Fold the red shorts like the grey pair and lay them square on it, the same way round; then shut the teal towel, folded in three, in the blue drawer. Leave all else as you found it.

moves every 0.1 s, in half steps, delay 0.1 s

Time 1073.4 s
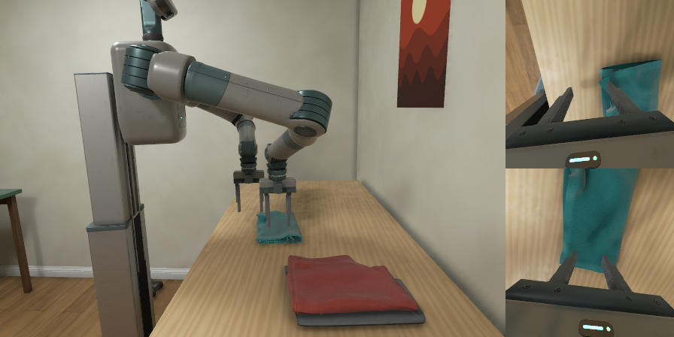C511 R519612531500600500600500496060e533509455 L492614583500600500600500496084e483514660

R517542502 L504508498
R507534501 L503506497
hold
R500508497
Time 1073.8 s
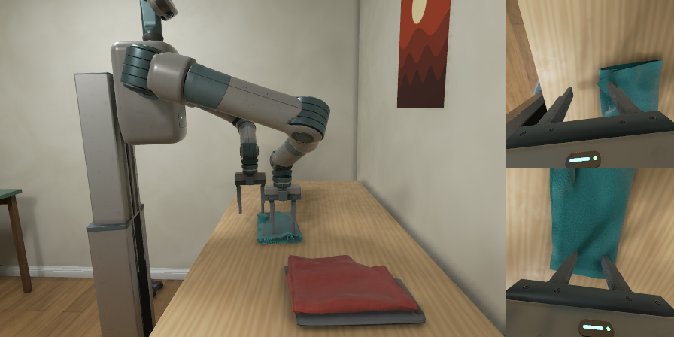C511 R522619531500600500600500496060e532513456 L493616583500600500600500496084e483515659

hold
hold
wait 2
R498500499502500501500
hold
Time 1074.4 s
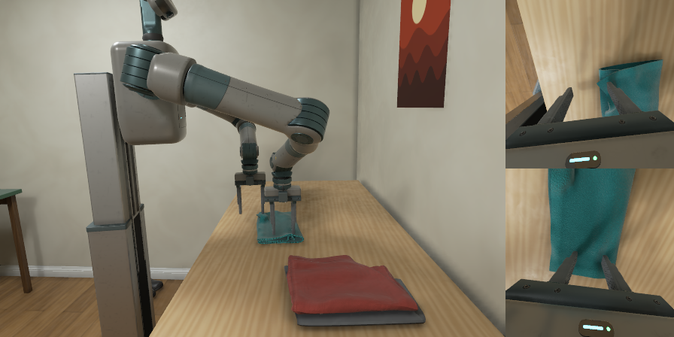C511 R523620531500600500600500496060e532514456 L493616583500600500600500496084e483515659

hold
R498500499
R498502499
hold
R497502497
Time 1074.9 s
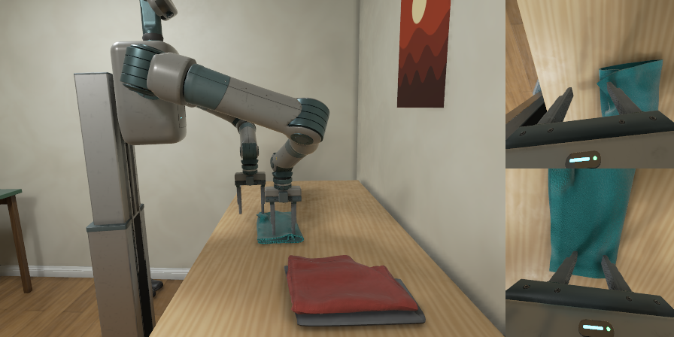C511 R523620531499600501600501496060e531514456 L493616583500600500600500496084e483515659

hold
hold
L498502499
L498504499
R498500499 L497510497
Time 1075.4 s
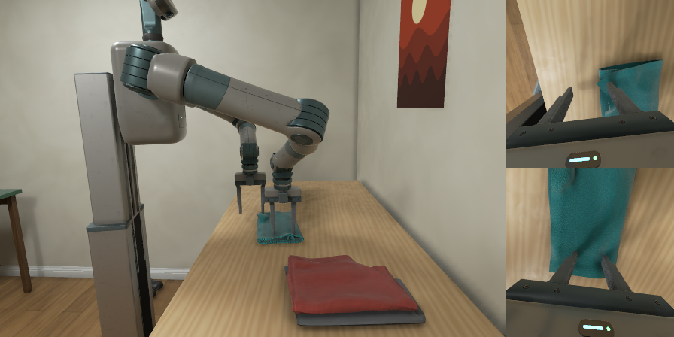C511 R523620531500600501600500496060e531514456 L493616583500600500600500496084e483515659

L497514497
L498516499
L499514502
L497510503
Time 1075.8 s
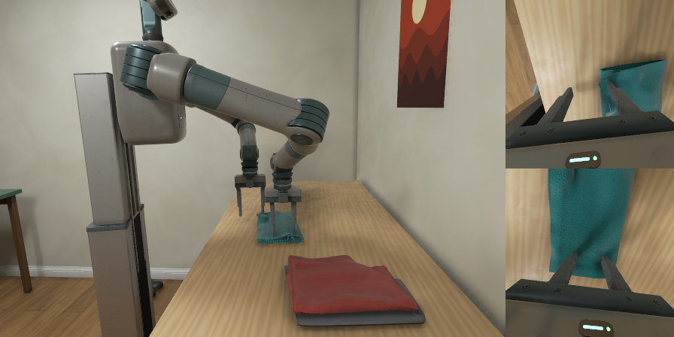C511 R523620531500600501600500496060e531514456 L493619583500600500600500496084e483516659

L498506506
L499502510
L503500515
L503500518
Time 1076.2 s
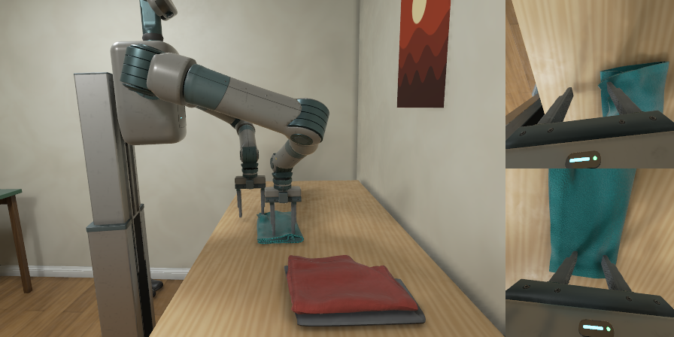C511 R523620531500600501600500496060e531514456 L493620584500600500600500496084e482517659

L503498518
L501498517
L501498517
L501498517
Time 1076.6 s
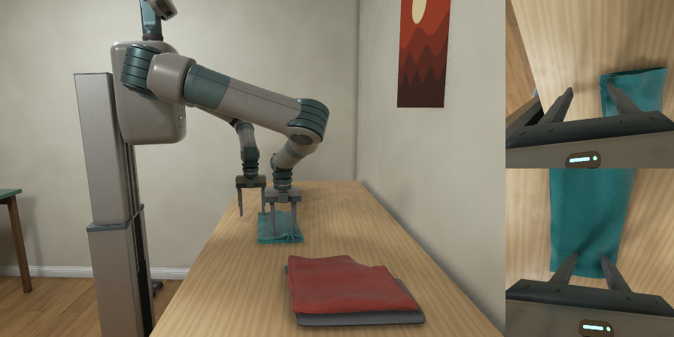C511 R523620531500600501600500496060e531514456 L494620587500600500600500496084e480515661

L501498514e496490507
L501498511e499490504
Le500494503
hold
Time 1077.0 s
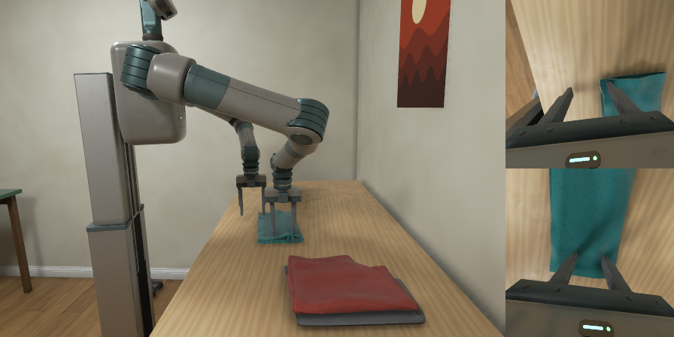C511 R523620531500600501600500496060e531514456 L494620590500600500600500496084e479514663

R497502497
hold
R498500499
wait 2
L498492499498500499476
L498482499
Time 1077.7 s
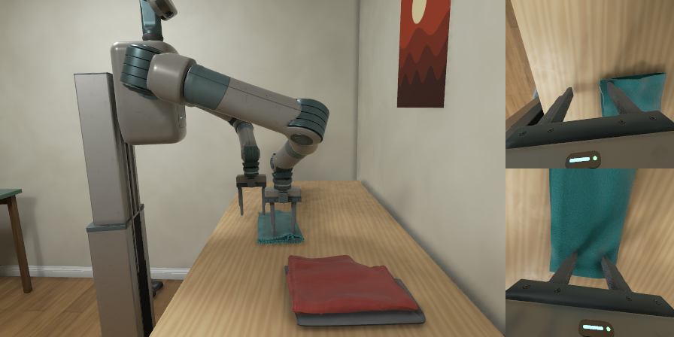C511 R523621531500600501600500496060e531514456 L494620590500600500600500496084e479513663

L501472498
L504466495501500498500
L515470489
L530478484
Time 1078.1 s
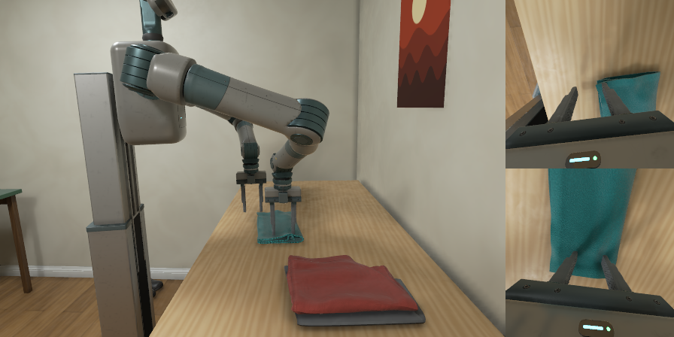C511 R523621531500600501600500496060e531514456 L495616590501600500600499496060e478511665

L549488476
L563492472e547490467
L571494469e551488465
L576494470
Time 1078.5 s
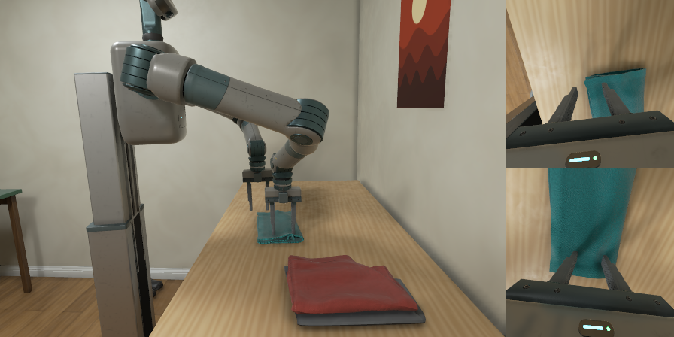C511 R523620531500600501600500496060e531514456 L503614586501600500600499496060e483510661

L576498473
L575498477
L571502479
L562506480
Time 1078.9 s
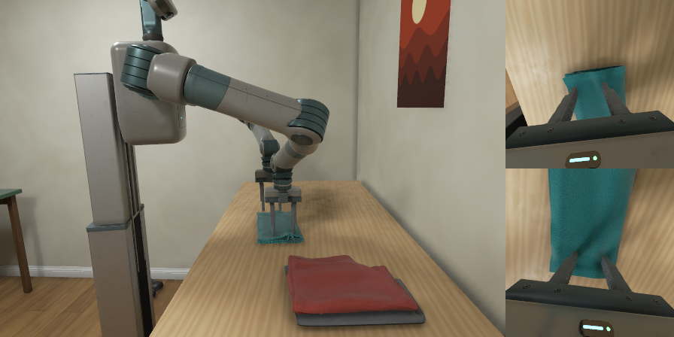C511 R523621531500600501600500496060e531514456 L517613582500600500600500496060e491509655

L544516485
L526526491
L510530498
L501526498
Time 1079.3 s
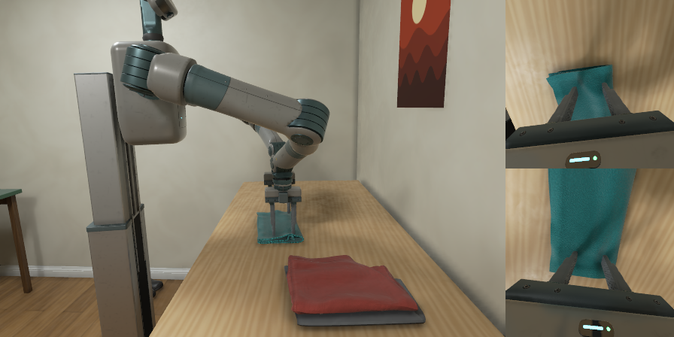C511 R523621531500600501600501496060e531514456 L524617580500600500600500496060e495510650

hold
L498506499
hold
hold
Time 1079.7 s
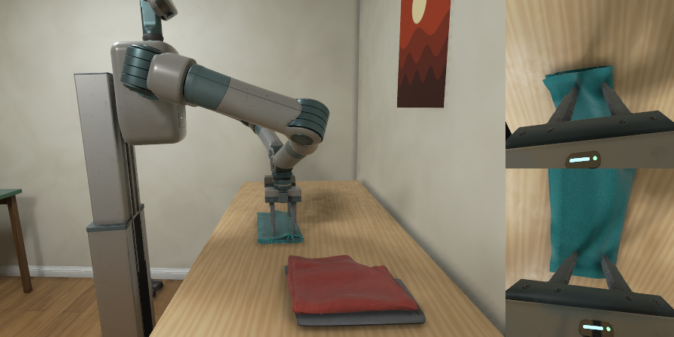C511 R523621531500600501600500496060e531514456 L524620580501600500600499496060e495512649

L498498499
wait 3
R497502497 L498500499
hold
R498500499
hold
R498500499 L498500499
hold
R497502497 L497500497
R494500498 L494500498
R487500500 L489500498
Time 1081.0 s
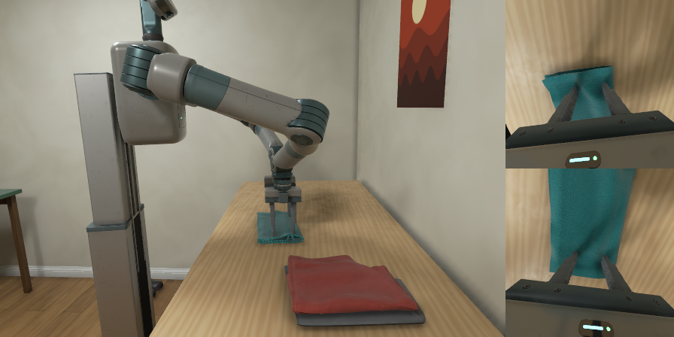C511 R523621531500600501600500496060e531515456 L524620580501600500600499496060e495512649

R480500502 L482500500
R469502502 L473500503
R461500503 L465500504
R452500504 L456500505
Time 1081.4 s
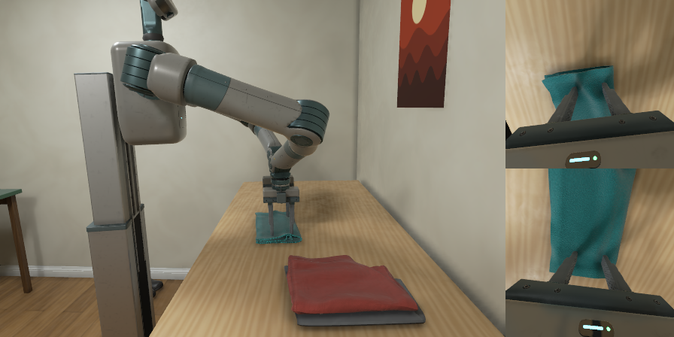C511 R520621532500600501600500496060e531515456 L522620580501600500600499496060e494513650

R446500504 L449500504
R439502506 L444500507
R437502506 L441500507
R433500508 L439500506
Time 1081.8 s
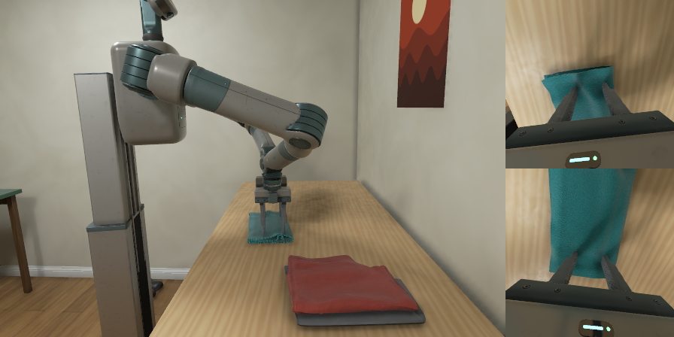C511 R512621533500600501600500496060e530517457 L515620581501600500600499496060e491514653

R434500507 L439500506
R434500507 L439500506
R434502507 L439500506
R434502507 L439502506
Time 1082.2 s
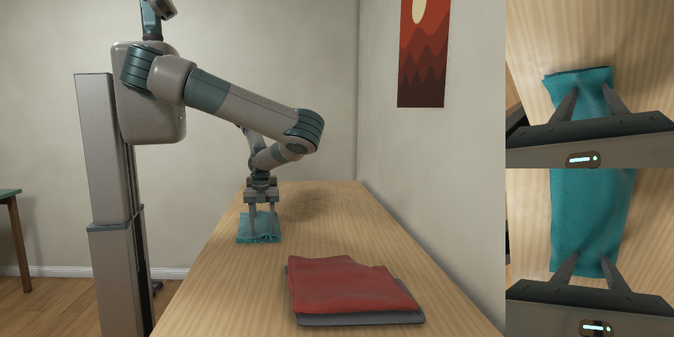C511 R502621534500600501600500496060e529521460 L505620583501600500600499496060e486515657

R434500507 L439500506
R434500507 L439500506
R434502507 L439500506
R434502507 L438500505
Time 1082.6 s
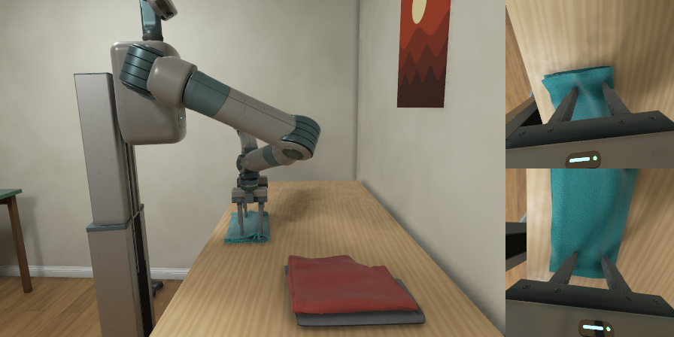C511 R491621536500600501600500496060e527525463 L495621584501600500600499496060e481517660

R434500507 L438502505
R435500505 L439502506
R437502506 L441500507
R439502506 L442500506
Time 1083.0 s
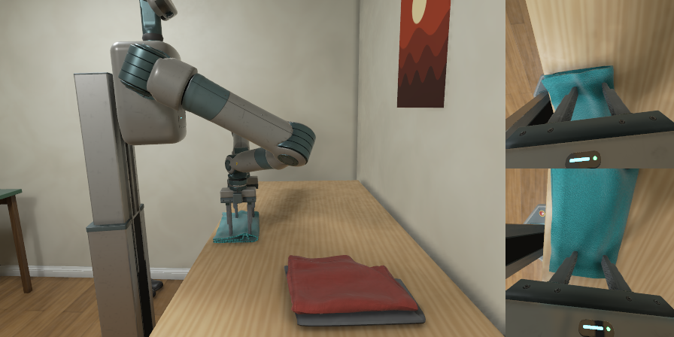C511 R481621537500600501600500496060e524530467 L485621585501600500600499496060e476519662

R444502507 L448500505
R451500505 L455502503
R458502503 L465502501
R470502501 L472502502
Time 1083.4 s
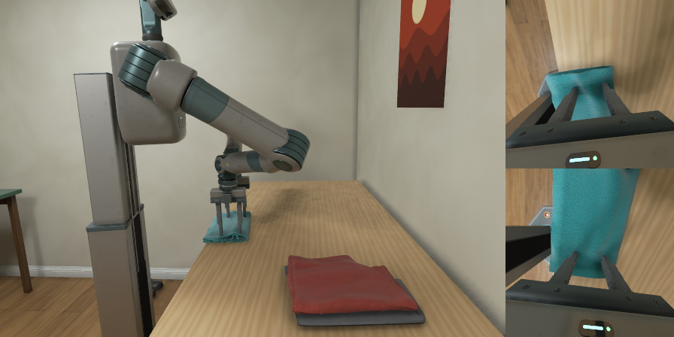C511 R472621538500600501600500496060e521535472 L476621586501600500600499496060e472521665

R477502499 L480500502
hold
R490500499 L494500500
hold
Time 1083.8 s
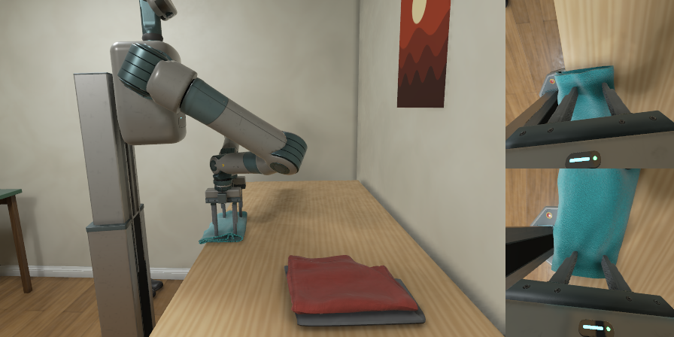C511 R468621539500600501600500496060e520536473 L472621587501600500600499496060e470522665

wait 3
L501500498
L504500498
L508500497
L511500496
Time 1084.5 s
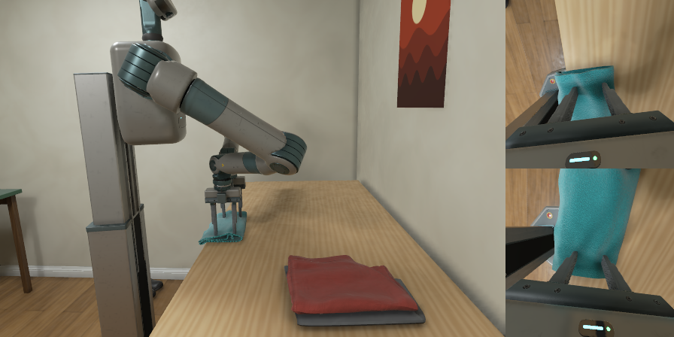C511 R468621539500600501600500496060e520537474 L472621587501600500600499496060e469522665

L514500496
L514500496
L513500498
hold
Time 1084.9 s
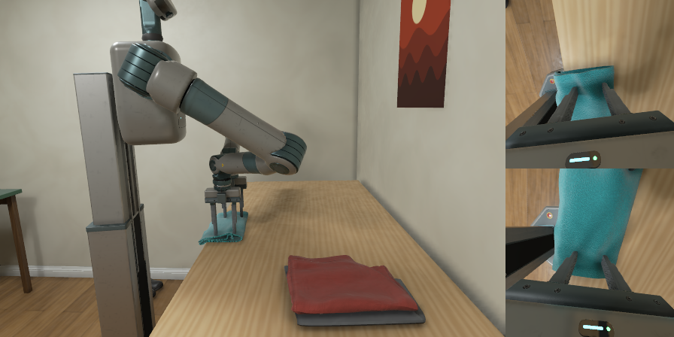C511 R468621539500600501600500496060e520537474 L473621587500600500600500496060e470522665

hold
hold
R497492497 L500492497
R497484497 L500482497500500500500
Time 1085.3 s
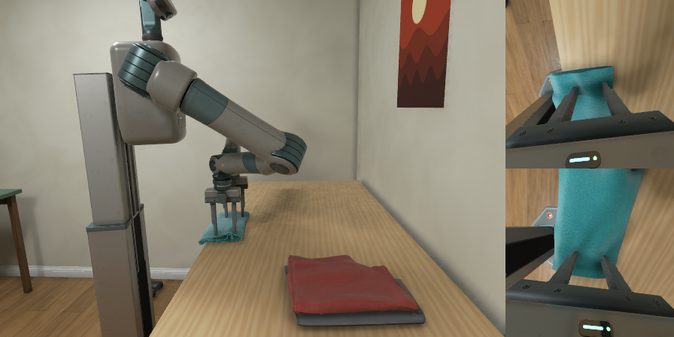C511 R468621539500600501600500496060e520537474 L474621587500600500600500496060e471522665

R497472497 L498472499
R497464497498502499500 L498464499
R498458499 L498458499
R497458500 L500458497
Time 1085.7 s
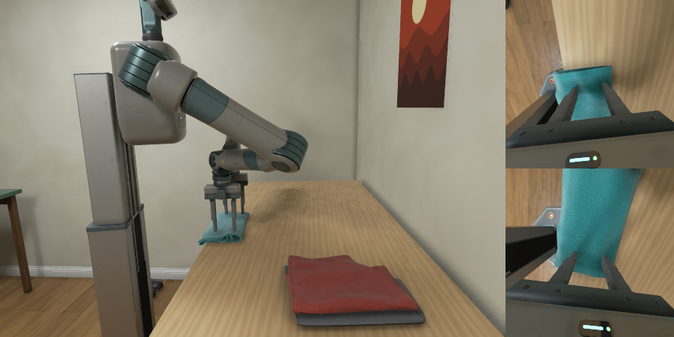C511 R468616539500600500600500496060e521535474 L475616587500600500600500496060e471520666

R498462499 L498462499
R498470499 L497470497
R500480497 L498480499
hold
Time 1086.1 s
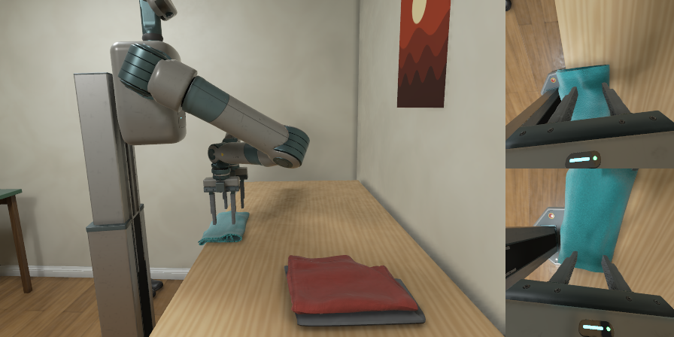C511 R468610539500600500600500495060e522532475 L475610587501600500600499496060e471517667

L498496499502500501500
hold
hold
hold
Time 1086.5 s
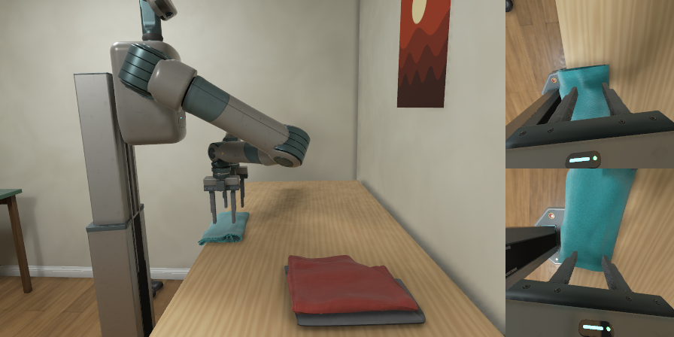C511 R468610539500600500600500495060e522532475 L475609587500600500600500496060e472516667

B498501500
B493503498
B486505496
B478508494
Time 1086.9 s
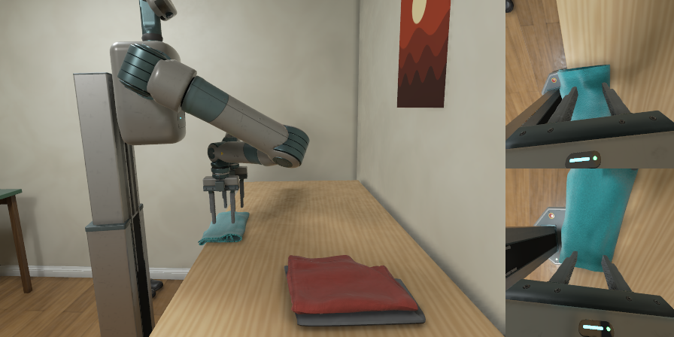C511 R466610539500600500600500495060e521532476 L474610587500600500600500495060e471516667

B470512493
B463515491
B457517489
B452519488
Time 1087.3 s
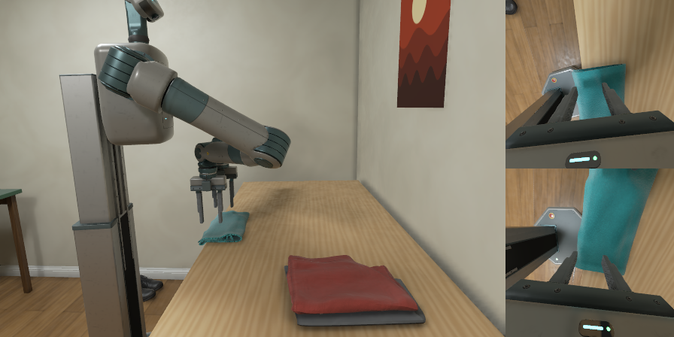C511 R453610542500600500600500493060e508532477 L461609590500600500600500493060e462516669

B447521486
B442523485
B438525484
B435526484
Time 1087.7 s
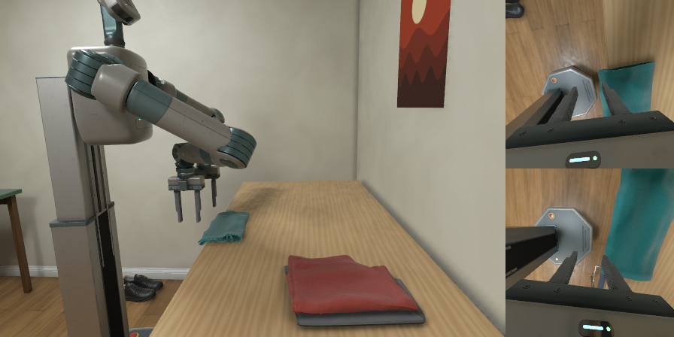C511 R430610547500600500599500489060e484532480 L440610594500600500599500489060e445516674

B433527483
B432528483
B432528482
B432527483
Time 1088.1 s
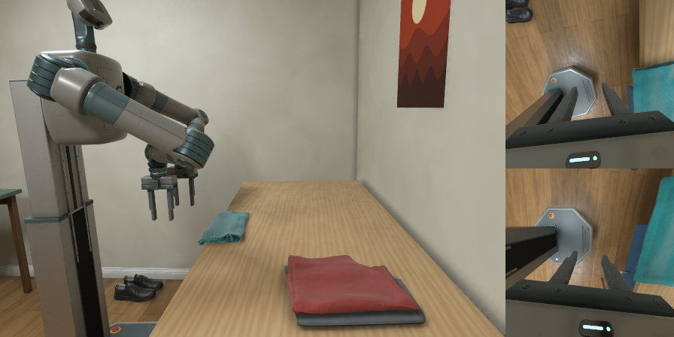C511 R402610555500600500599500484060e453532485 L415609602500600500599500484060e424516681

B434526483
B436526484
B439525484
B443523485
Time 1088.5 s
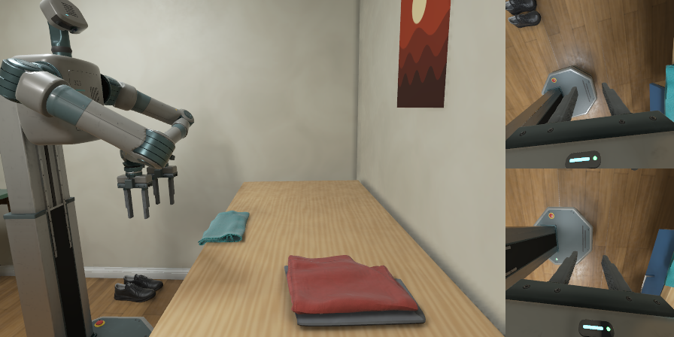C511 R375610564500600500598500479060e422532492 L390609610500600500598500479060e403516689

B448521486
B453519488
B459516490
B465513492
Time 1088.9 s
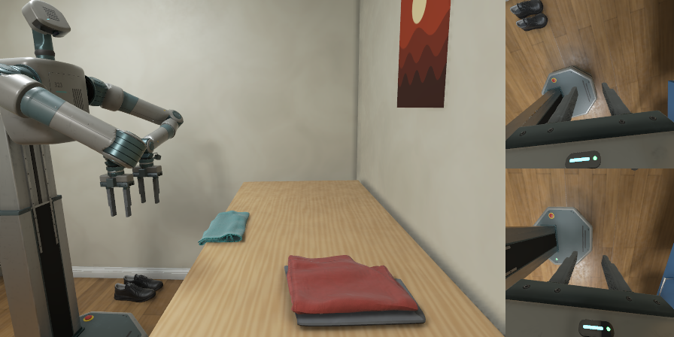C511 R355610572500600500597500475060e398532498 L372609618500600500597500475060e387516696

B472511493
B479508494
B487505496
hold
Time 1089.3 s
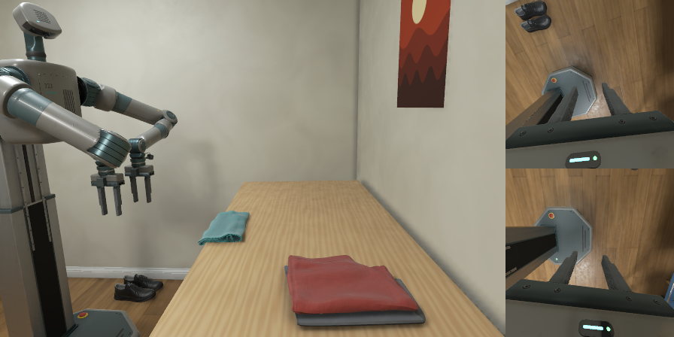C511 R345609577500600500596500473060e385532502 L362609622500600500596500473060e378516700

hold
hold
R499500492500500500490 L501498498500498497516 B499500500
R500500484 L504498501500498494500
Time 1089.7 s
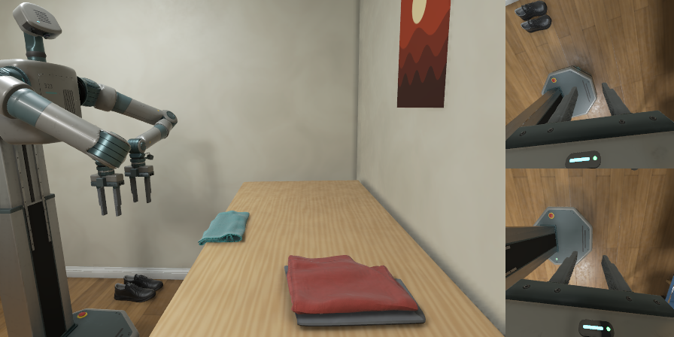C511 R345610576500600500596500473057e383532502 L363610622500600500596500473060e377516700

R505500467 L514498499498496487500
R513502451 L527500497496494483500
R523506430500498500500 L542500494494490476500
R528510416 L553502493493486471500
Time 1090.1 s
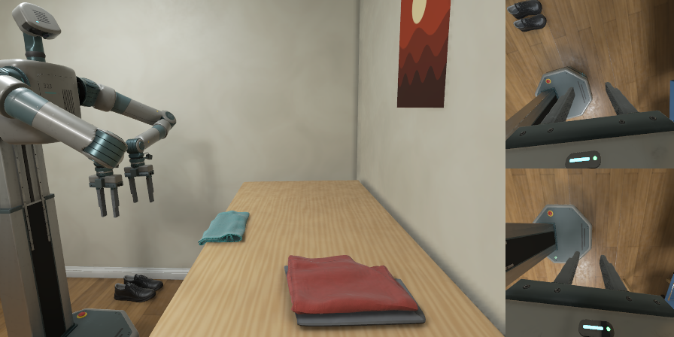C511 R346610571500600500596500473050e383531498 L365610622507600499597493476076e376517701

R530512407 L559500493493486468500
R528514403500498500500e488466395 L561500494495486466500
R531516403e485462395 L562500492494488464500
R531516403500498500500e481460397 L560502491494490464500
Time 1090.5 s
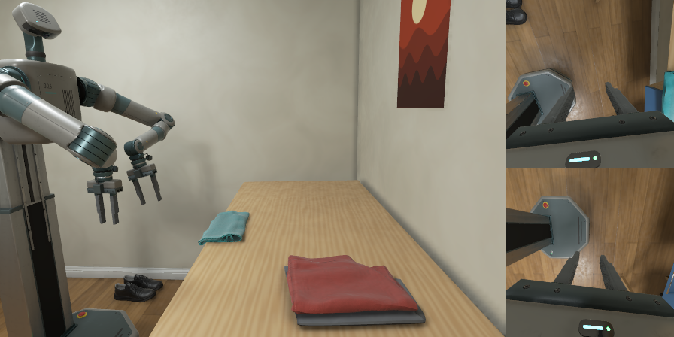C511 R351612555500600500597500474050e382527481 L375610621525597496596475485076e373519703

R531516403500498500500e475462400 L562502490494494464500
R532516404500498500500 L563502488494496464500
R532518404500498500500 L561502487496498462500
R534520405500498500500 L561502487494500461500e492526488
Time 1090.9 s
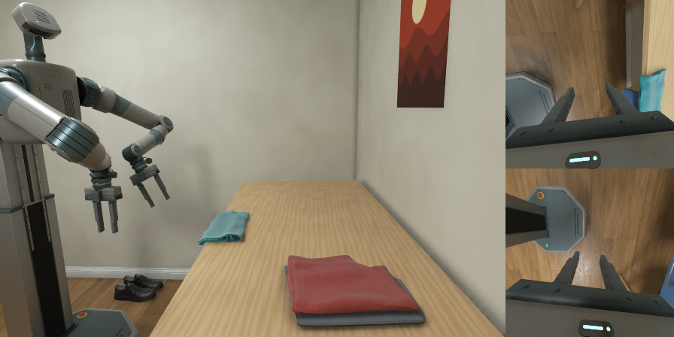C511 R357615539500600500597500476050e378520464 L386611619545589495588455489076e371524702

R534522405500496500500 L560502488494500461500
R534524405e463462423 L563502488496500462500
R534524405e462464431 L561504487496500462500
R533526407500498500500e451478429 L561502487496500462500
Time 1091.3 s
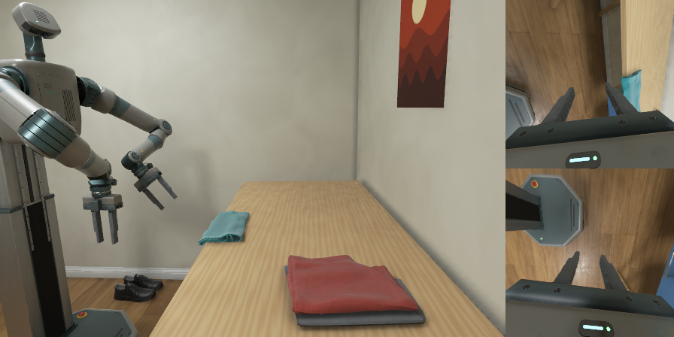C511 R363619523500600500597500477050e371515449 L397612617564577492576436491076e369529700

R534528408e441492431 L560502488496500462500
R534528411 L557502486496500462500
R531526421498498499500 L551502486497500466500
R525522434 L542502488498500472500
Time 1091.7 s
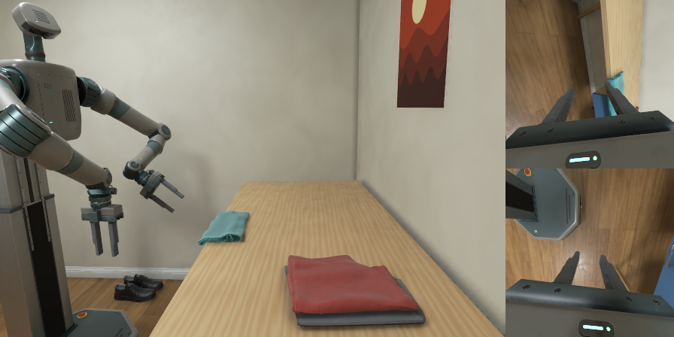C511 R369624507499600500598501478050e362512437 L408612615579560491560420493076e368534697

R516516453498498499500 L531500492497500479500
R510510469 L518500497498500487500
R504504483 L510500498
R501500493 L503498500500500497500
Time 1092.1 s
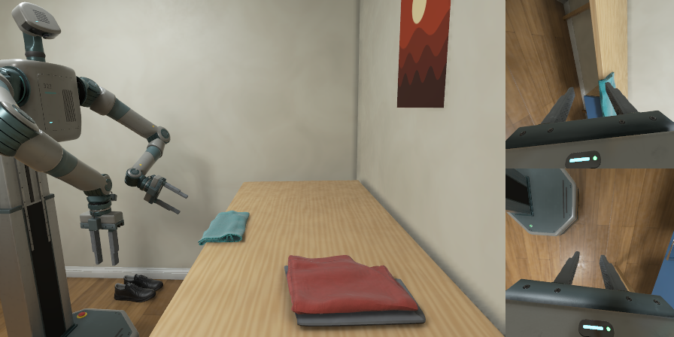C511 R372627500500600500598500479050e358510433 L413613614586551490550414494076e367538694

hold
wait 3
R499498502
R500498503 L499500502
hold
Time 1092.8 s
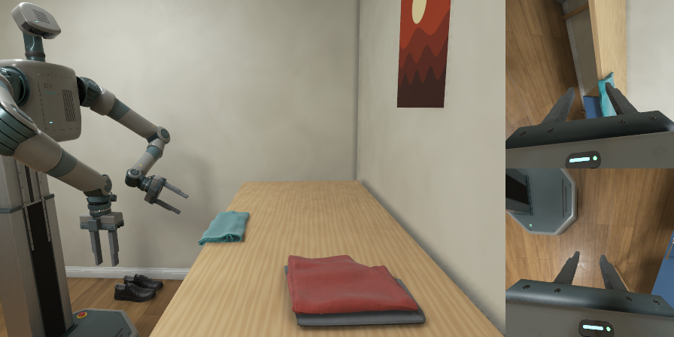C511 R372627499500600500598500479050e357510432 L414613614586550490550413494076e367539694

hold
L499498502
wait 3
R497500503
R495500506504502501500
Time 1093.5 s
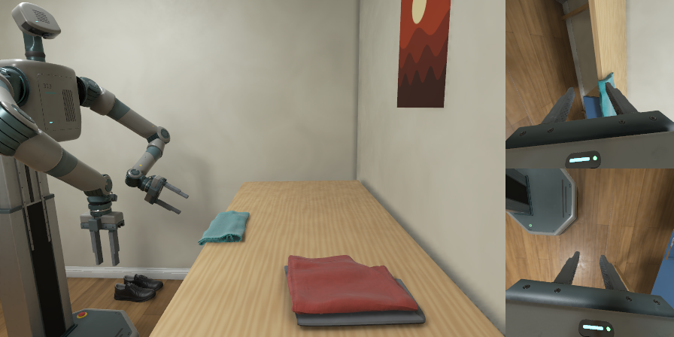C511 R373627499500600500598500479050e358510433 L414613614586550490550413494076e367538694

R491504516507504504500e505500504
R488508526512508505500e505504507
R483512541515514507500e507510511
R479514556519518511500e504518511
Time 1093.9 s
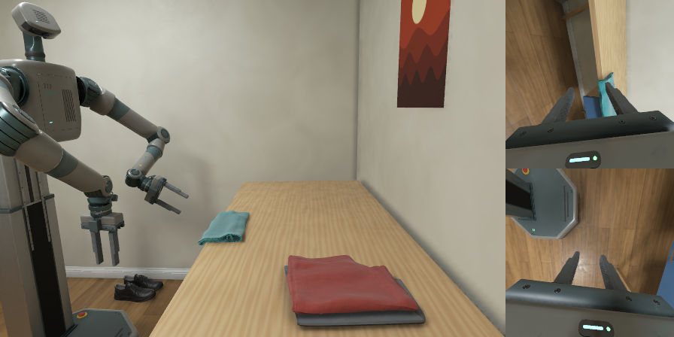C511 R371628502498600504597503476050e358510433 L414613614586550490550413494076e367538694

R477514570525524514500e504520511
R475514584531528516500e504524514
R479512595535534517500e503526515
R483510606538540520500e501532517
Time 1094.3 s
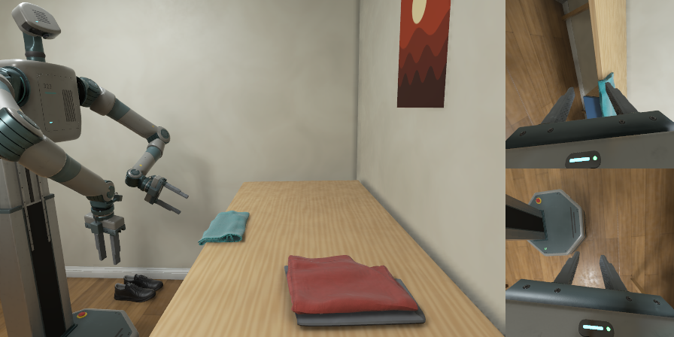C511 R368631514491598520592515464050e358513435 L414613614586550490550413494076e367539694

R489504614541546522500e500536518
R498498622544552522500e500538521
R511492625547556525500e499542523
R525486627549562523500e496544523
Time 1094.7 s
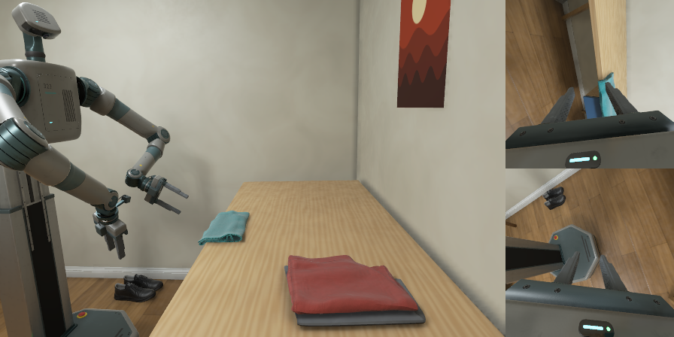C511 R366632534488588545576538447050e359519438 L414613614586550490550413494076e367538694

R543480621550568525500e492548525
R558476613550572525500e491548526
R574474598551574523500e488550526
R586474581550576519500e486550525
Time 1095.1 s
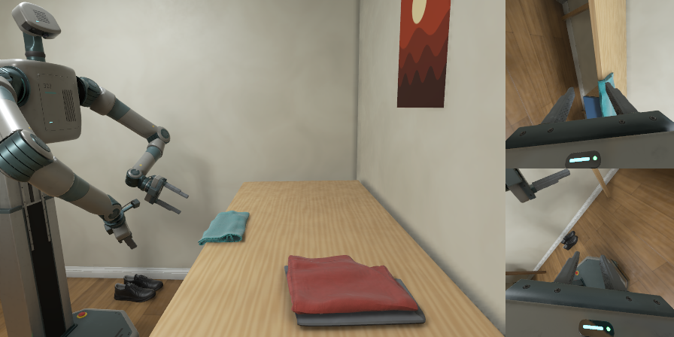C511 R374629555499570571545564438050e358527442 L414613614586550490550413494076e367538694

R597476562547578516500e482554524
R601478539545580515500e475556523
R603484515544580514500e472554523
R600490491539580510500e470552522
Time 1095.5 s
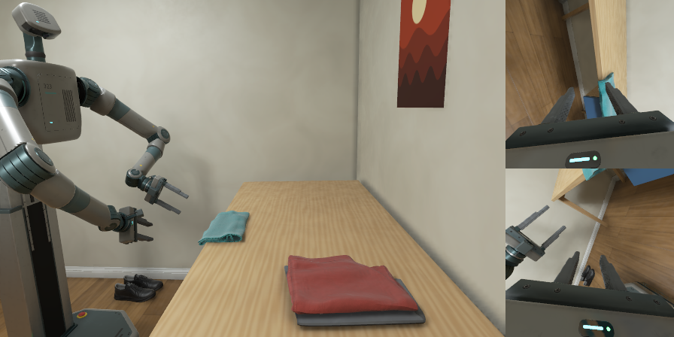C511 R390626565528550582509583446050e355536447 L414613614586550490550413494076e367539694

R594498467536580507500e469552521
R585506447530580505500e467550520
R574512429526578504500e466548521
R563518414521576503500e465546520
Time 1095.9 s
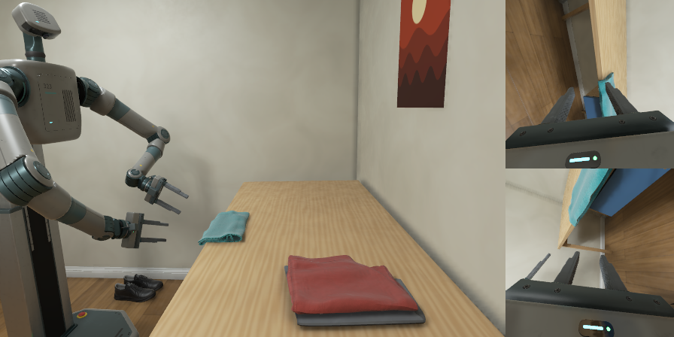C511 R407626560562536570484593466050e350544450 L414613614586550490550413494076e367539694

R546524403517572502500e465544520
R533528394513570500500e466542518
R520530391510566501500e469538518 L498498499
R507532390506562500500e469534518
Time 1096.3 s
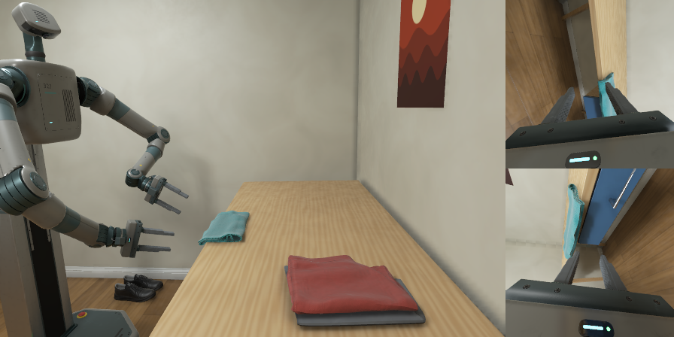C511 R415630543585531542472595485050e345551453 L414613614586550490550413494076e367538694

R496530394503558500500e470532516
R485528400501552498500e473528516
R480524409500546500500e477524515
R477522420500540500500e478520513
